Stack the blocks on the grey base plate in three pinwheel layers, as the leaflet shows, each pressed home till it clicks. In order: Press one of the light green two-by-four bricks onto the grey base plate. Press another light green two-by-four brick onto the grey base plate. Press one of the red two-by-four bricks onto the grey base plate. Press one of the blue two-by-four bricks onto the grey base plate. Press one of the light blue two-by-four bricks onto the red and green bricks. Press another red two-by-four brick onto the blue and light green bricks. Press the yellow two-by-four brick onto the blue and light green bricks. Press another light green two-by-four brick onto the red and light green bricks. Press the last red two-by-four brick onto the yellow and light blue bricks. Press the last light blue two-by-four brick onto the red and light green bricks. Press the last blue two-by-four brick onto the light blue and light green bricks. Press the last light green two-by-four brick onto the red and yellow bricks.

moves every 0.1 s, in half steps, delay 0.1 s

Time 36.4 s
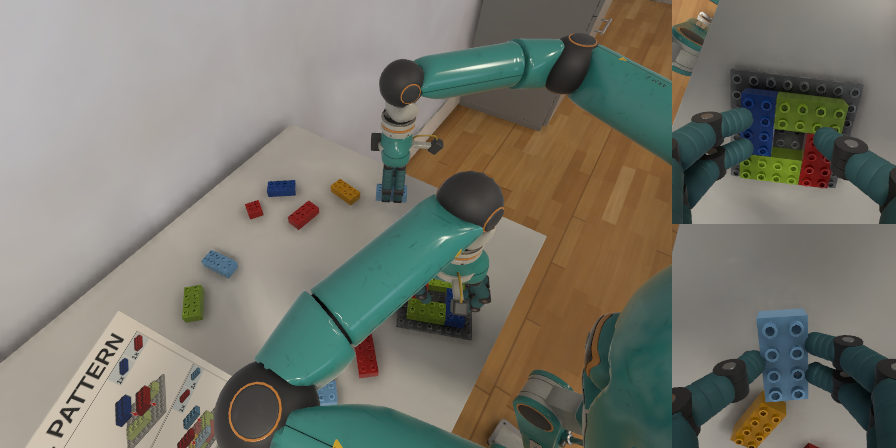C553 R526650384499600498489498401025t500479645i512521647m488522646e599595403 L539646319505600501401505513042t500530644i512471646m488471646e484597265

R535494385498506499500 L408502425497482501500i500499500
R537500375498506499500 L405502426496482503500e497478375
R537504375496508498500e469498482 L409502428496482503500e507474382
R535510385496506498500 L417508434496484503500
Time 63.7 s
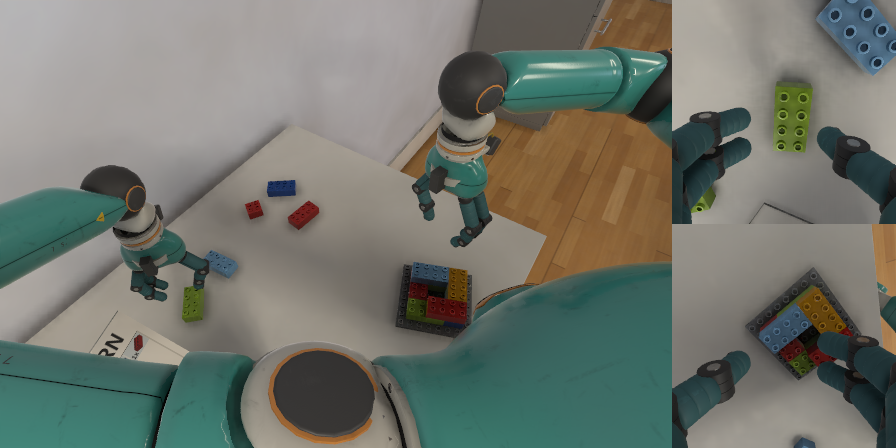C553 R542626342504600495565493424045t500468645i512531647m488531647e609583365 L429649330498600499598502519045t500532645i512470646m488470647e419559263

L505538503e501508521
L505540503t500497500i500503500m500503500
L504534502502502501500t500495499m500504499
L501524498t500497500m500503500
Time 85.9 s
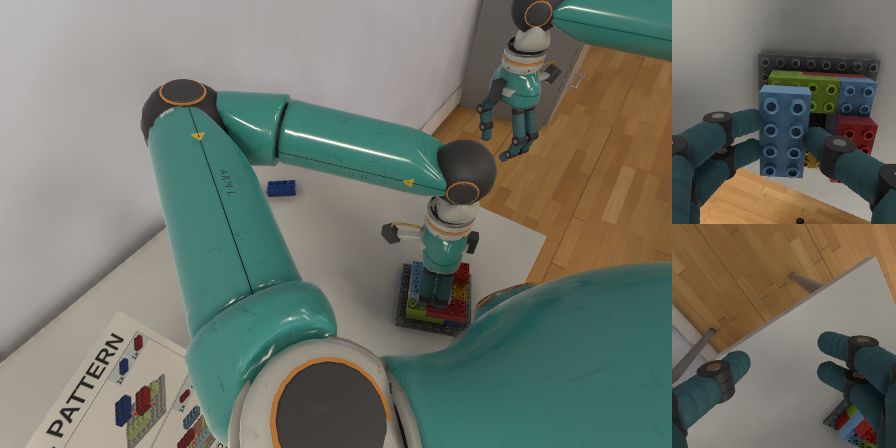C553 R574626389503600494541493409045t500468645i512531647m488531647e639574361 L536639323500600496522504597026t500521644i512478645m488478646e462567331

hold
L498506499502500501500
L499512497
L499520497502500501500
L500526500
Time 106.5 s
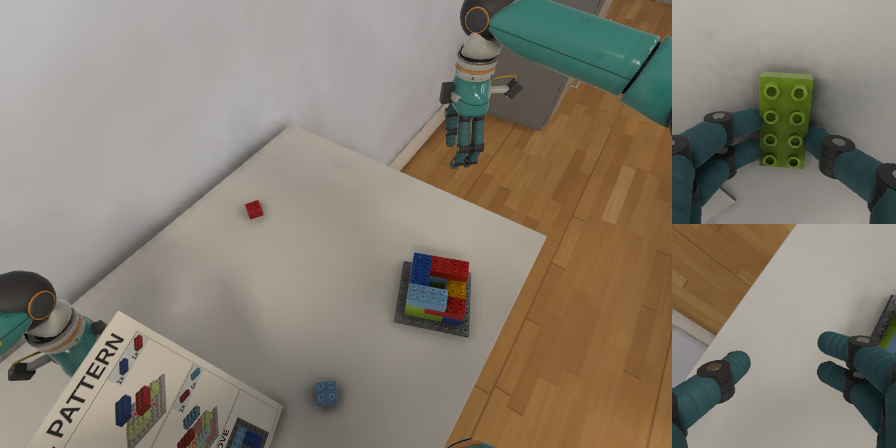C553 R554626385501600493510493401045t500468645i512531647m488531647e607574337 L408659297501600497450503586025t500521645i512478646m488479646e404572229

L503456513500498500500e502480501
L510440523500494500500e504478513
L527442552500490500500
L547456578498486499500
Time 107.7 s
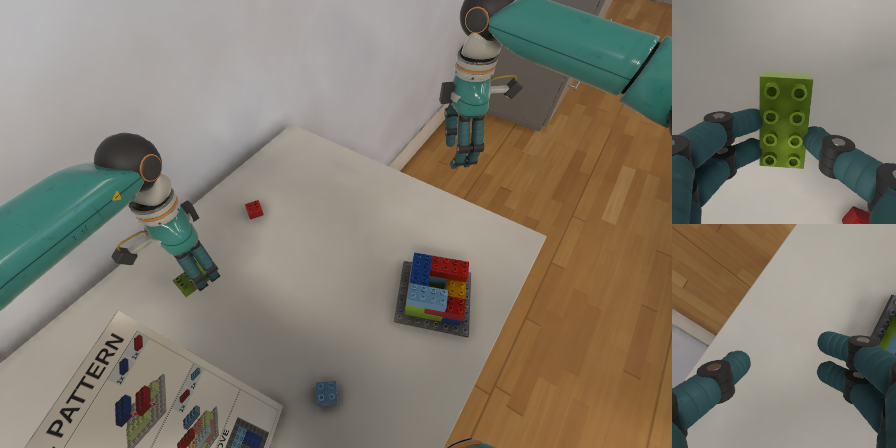C553 R554626385501600493510493401045t500468645i512531647m488531647e607574337 L443639334503600497428504570025t500521645i512478646m488479646e420569262

L609492516500486500500
L611494508500484500500
L610498501500484500500
L611496499500484500500
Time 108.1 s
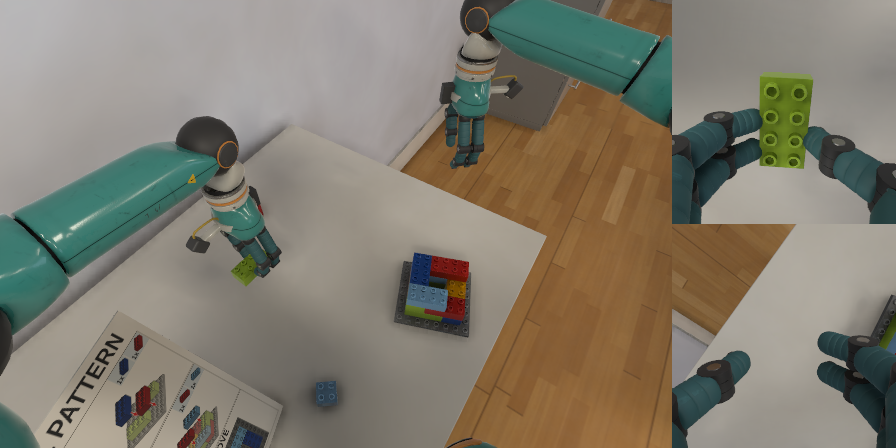C553 R554626385501600493510493401045t500468645i512531647m488531647e607573337 L467637336503600497421504561025t500521645i512478646m488479646e430568272

L611496494500484500500
R500500500 L611498490501484498500
L612498488501484498500
L610500487498484499500
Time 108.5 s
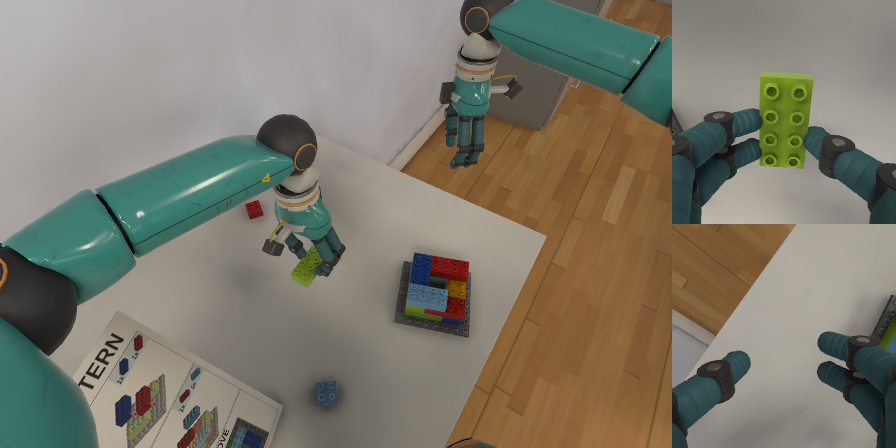C553 R554626385501600493510493401045t500468645i512531647m488531647e607573337 L491637335503600498414504551025t500521645i512478646m488479646e440567279

L611500485498486499500
L612500484501484498500
L610502483501484498500
L609502484500484500500e577494524
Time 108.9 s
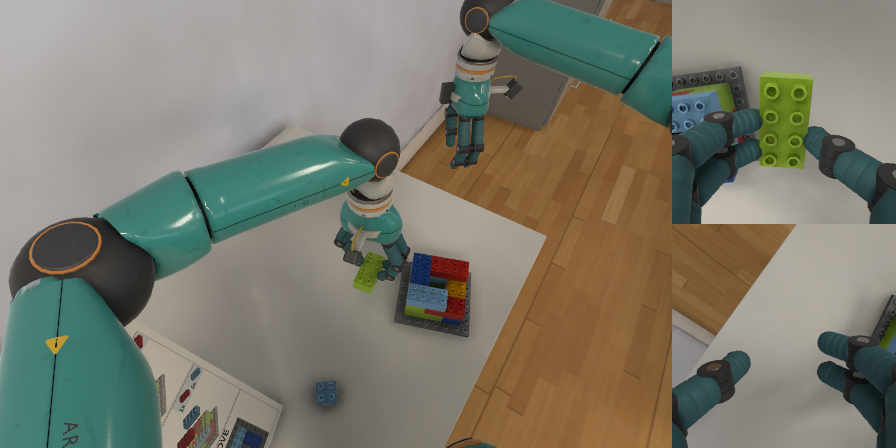C553 R554626385501600493510493401045t500468645i512531647m488531647e607574337 L516637331504600498409505540025t500521645i512478646m488479646e454567286

L609504484500484500500
L608506484500486500500
L595508486501486498500
L578510489501488498500
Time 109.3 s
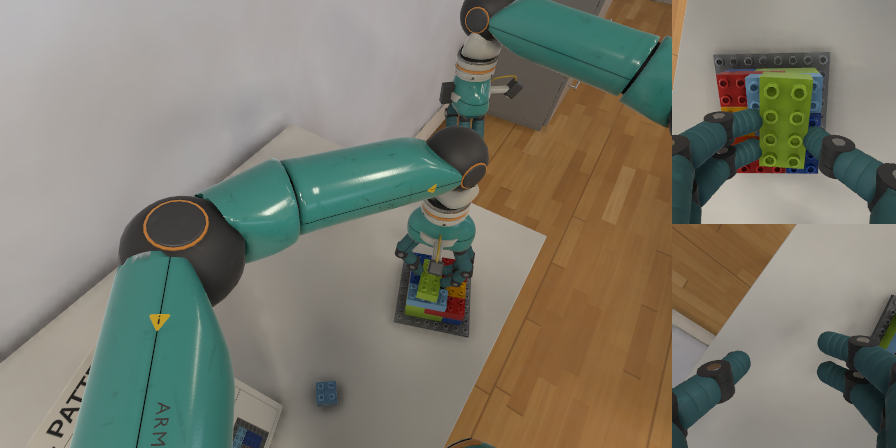C553 R554626385501600493510493401045t500468645i512531647m488531647e607574337 L539638328504600498405504529025t500521645i512478646m488479646e472567291

L548508494
L524506497500498500500
L509502500500498500500
hold
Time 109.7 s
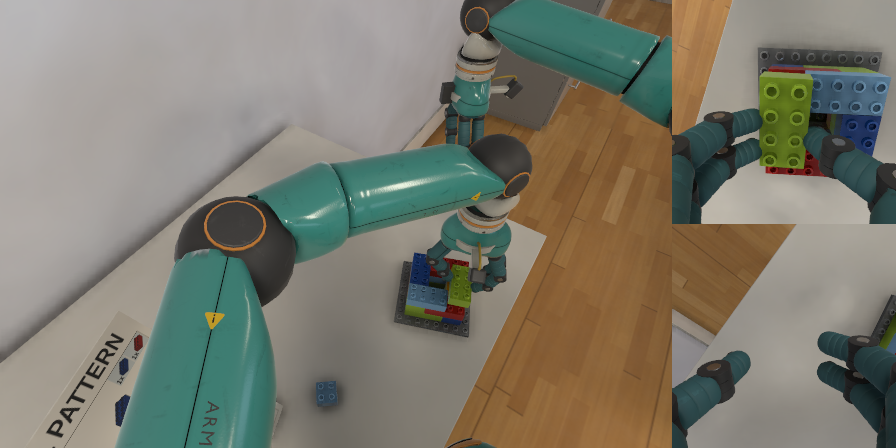C553 R554626385501600493510493401045t500468645i512531647m488531647e607574337 L549640326504600498403505525025t500521645i512478646m488479646e482569291

hold
hold
L500506500
L500512500501498498500
L501520498
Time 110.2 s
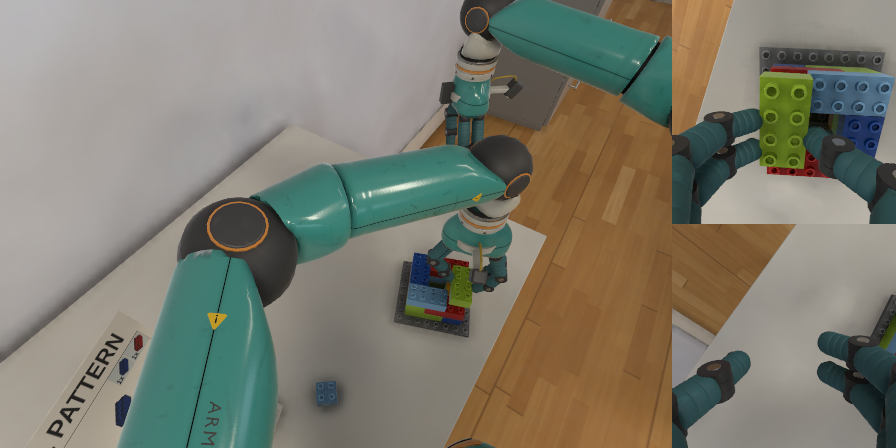C553 R554626385500600493510493401045t500468645i512531647m488531647e607574337 L549640326505600498403505524025t500521645i512478646m488479646e482569291

L500526500
L499526502
L497520505
L498514504
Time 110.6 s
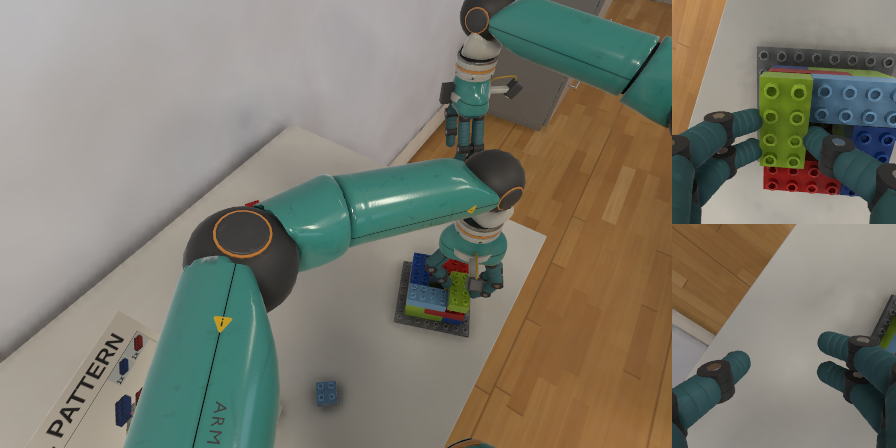C553 R554626385500600493510493401045t500468645i512531647m488531647e607574337 L549645327505600498403505524025t500521645i512478646m488479646e482572292

L499512502
L498516499
L499520497
L498528495
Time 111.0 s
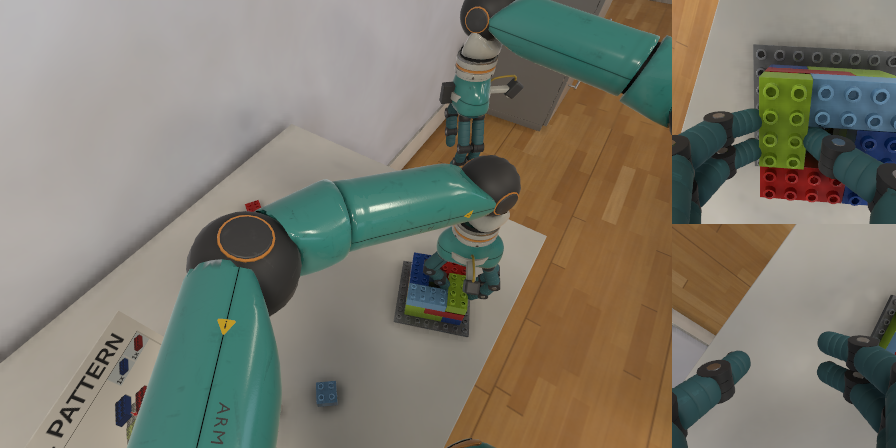C553 R554626385500600493510493401045t500468645i512531647m488531647e607574337 L549648327505600499403506524025t500521644i512478646m488478646e482573292

L498536495498500499500
L498540495
L498542495
hold
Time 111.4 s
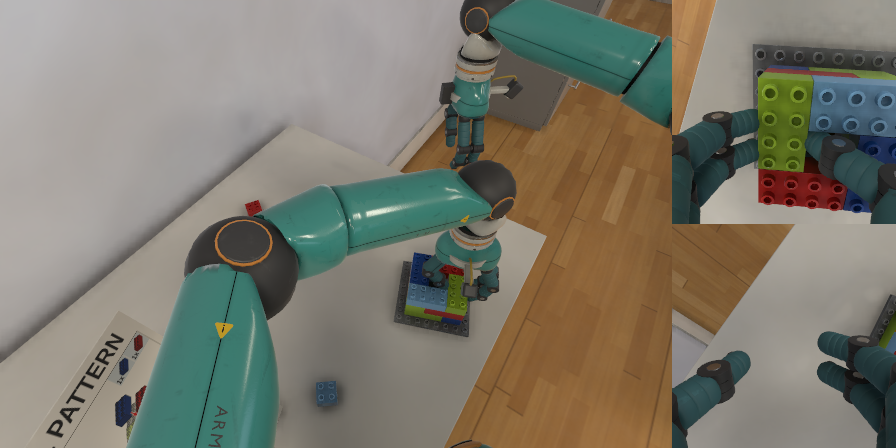C553 R554626385501600493510493401045t500468645i512531647m488531647e607574337 L549650327507600499403507523025t500520644i512478645m488478646e482574292

hold
hold
hold
L499520497t500482494i500515496m500515496
L498510499t500494498i500505499m500505499
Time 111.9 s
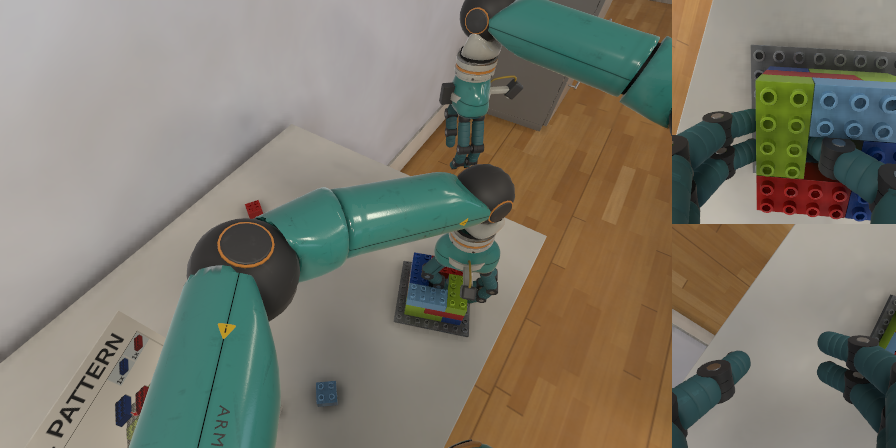C553 R554626385501600493510493401045t500468645i512531647m488531647e607574337 L549651327507600499403507524025t500520644i512478645m488478646e482575292

L500504500t500501500i500499500m500499500
L499502502t500502500i500498500m500498500
L499500502
L500498500
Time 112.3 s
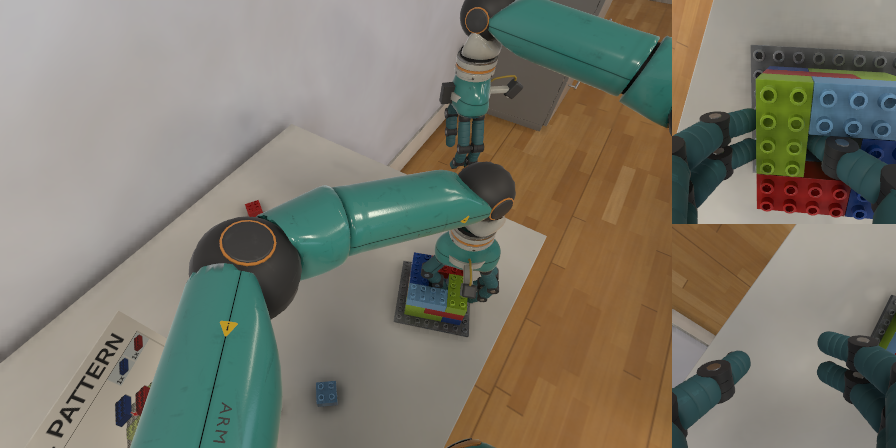C553 R554626385500600493510493401045t500468645i512531647m488531647e607574337 L549650327506600498403506524030t500523644i512476646m488476646e482575292

L500488500
L498472499
L496446498
L492426494t500504500i500497500m500497500
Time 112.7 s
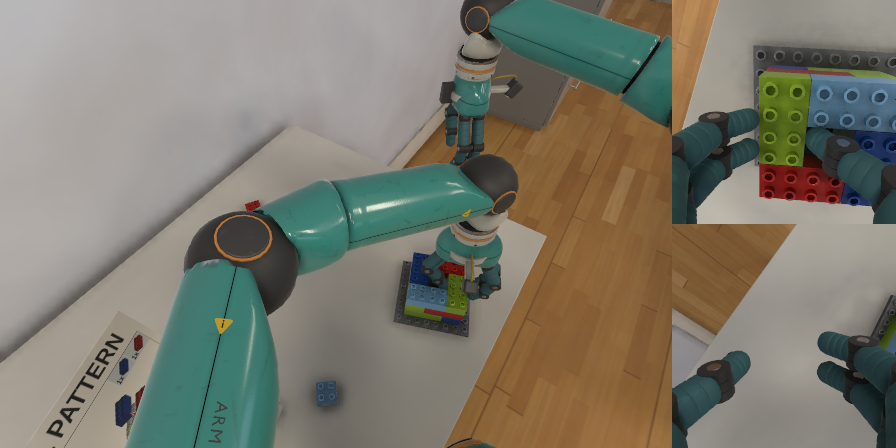C553 R554626385500600493510493401045t500468645i512531647m488531647e607574337 L548646327506600498403506524030t500523644i512476646m488476646e482573292

L476418476t500514501i500487501m500487501
L456420459t500519501i500483500m500482500
L436434440t500516501i500485500m500485500
L425456427498500499500i500491500
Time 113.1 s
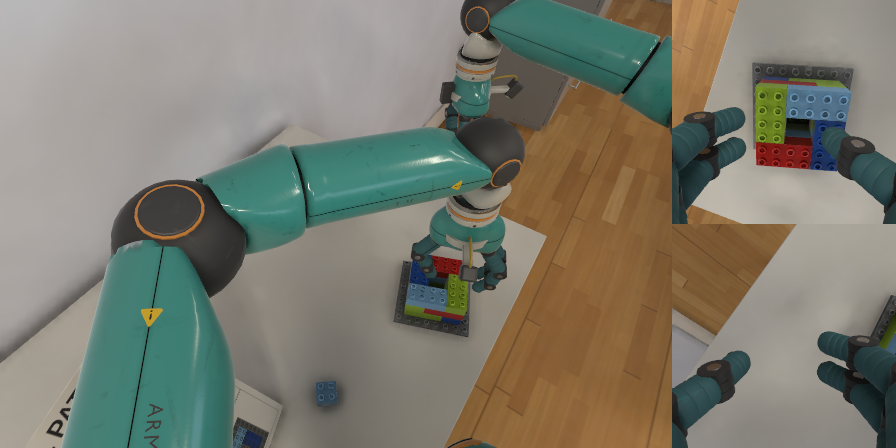C553 R554626385500600493510493401045t500468645i512531647m488531647e607574337 L541628321506600499403506524057t500538645i512463646m488463647e473562290

L425484427
L436504440t500502500
L459512461
L479512480
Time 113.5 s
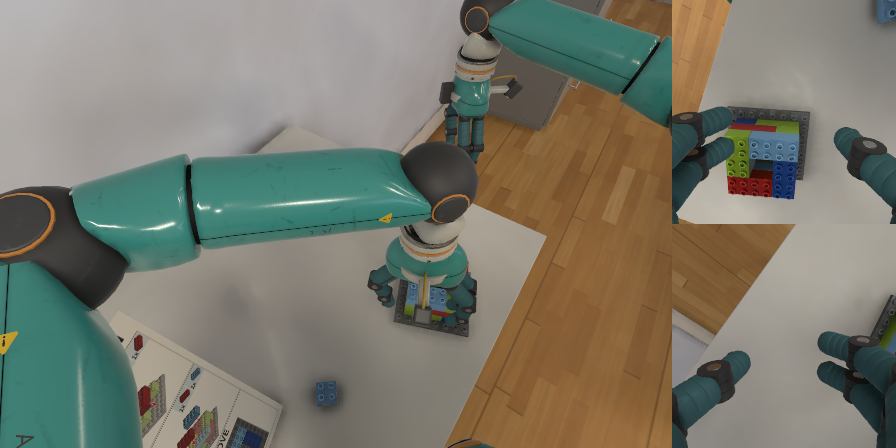C553 R554626385500600493510493401045t500468645i512531647m488531647e607574337 L527625307507600499403507524069t500544645i512457646m488458646e454557284

L493508492
hold
hold
hold
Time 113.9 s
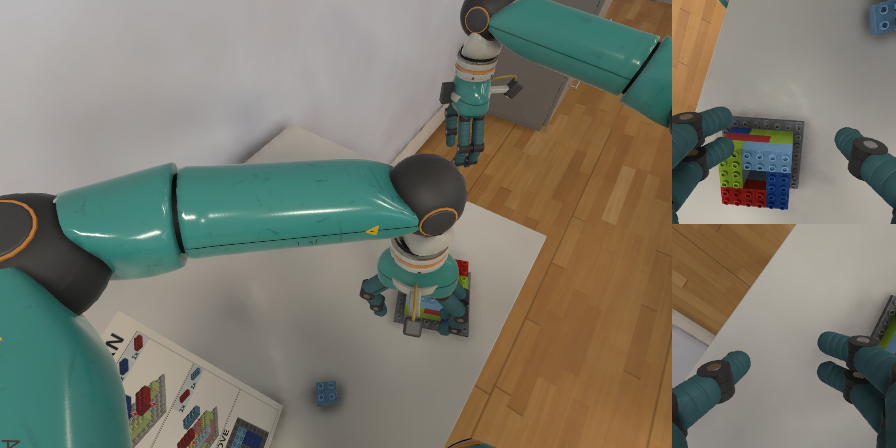C553 R554626385500600493510493401045t500468645i512531647m488531647e607574337 L525626305506600498403507524069t500544645i512457646m488458646e451557283

hold
hold
hold
hold
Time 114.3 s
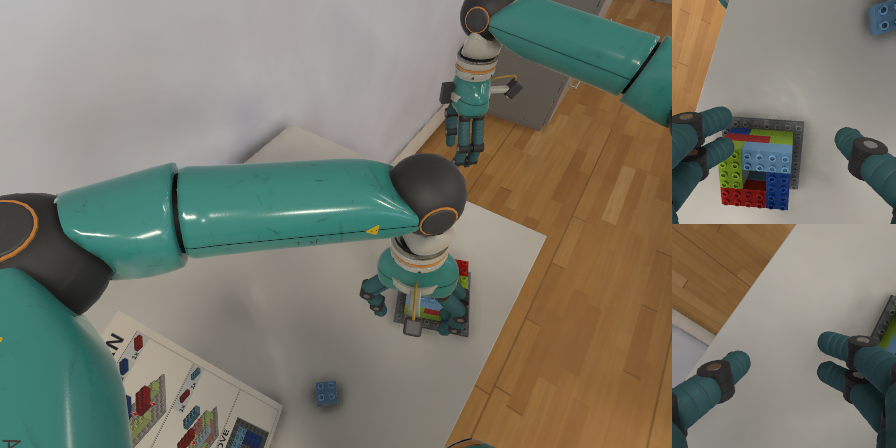C553 R554626385500600493510493401045t500468645i512531647m488531647e607574337 L525627305506600498403507524069t500544645i512457646m488458646e451557283

hold
hold
hold
hold
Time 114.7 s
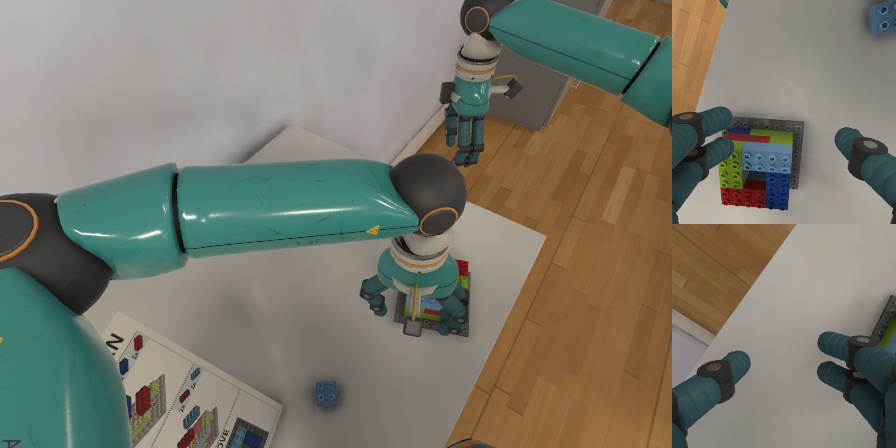C553 R554626385500600493510493401045t500468645i512531647m488531647e607574337 L525627305506600498403507524069t500544645i512457646m488458646e451557283

done
